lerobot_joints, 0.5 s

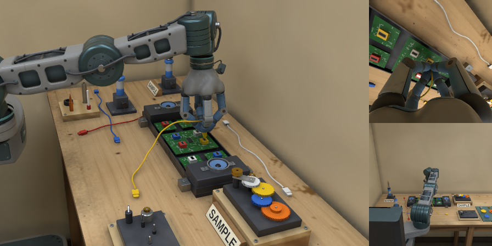R joints 71 -60 72 12 -68 97 155, 622 -211 852, 3 -12 -99, -14 -98 11, 2, tips 0 -13 154, 12 0 154, 0 9 152, -7 0 152. Torso joints 495. Base. Camera 236 -1133 1359, 30 84 -45, 94 -33 3
{"j1.pos": 71.0, "j2.pos": -60.3, "j3.pos": 72.2, "j4.pos": 12.3, "j5.pos": -68.3, "j6.pos": 96.8, "j7.pos": 155.4, "grip.pos": 1, "thumb_x.pos": 0.0, "thumb_y.pos": -12.7, "thumb_z.pos": 154.3, "index_x.pos": 12.0, "index_y.pos": 0.0, "index_z.pos": 154.0, "middle_x.pos": 0.0, "middle_y.pos": 8.6, "middle_z.pos": 151.9, "ring_x.pos": -7.0, "ring_y.pos": 0.0, "ring_z.pos": 151.7, "t1.pos": 495.4, "forward.pos": 0.0, "left.pos": 0.0, "turn_left.pos": 0.0}

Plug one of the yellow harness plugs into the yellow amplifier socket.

{"j1.pos": 71.3, "j2.pos": -60.6, "j3.pos": 74.2, "j4.pos": 10.4, "j5.pos": -68.6, "j6.pos": 96.8, "j7.pos": 155.8, "grip.pos": 0, "thumb_x.pos": 0.0, "thumb_y.pos": 3.1, "thumb_z.pos": 145.2, "index_x.pos": -11.2, "index_y.pos": 0.0, "index_z.pos": 137.8, "middle_x.pos": 0.0, "middle_y.pos": -10.9, "middle_z.pos": 138.2, "ring_x.pos": 11.8, "ring_y.pos": 0.0, "ring_z.pos": 137.9, "t1.pos": 495.4, "forward.pos": 0.0, "left.pos": 0.0, "turn_left.pos": 0.0}
